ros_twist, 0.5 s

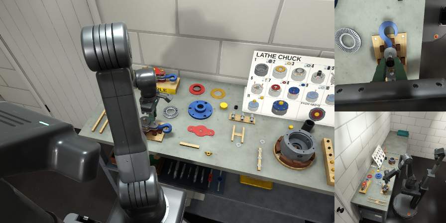R 430 89 115, 0 0 -100, -100 1 0, 17. Base. Camera -203 -214 921, 63 23 -75, 28 -96 -7

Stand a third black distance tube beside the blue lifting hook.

twist: {linear: {x: 0.001, y: 0.000, z: -0.027}, angular: {x: 0.00, y: 0.00, z: 0.00}}
gripper: {position: 0.009}
cmd_vel: {linear: {x: 0.000, y: 0.000}, angular: {z: 0.000}}
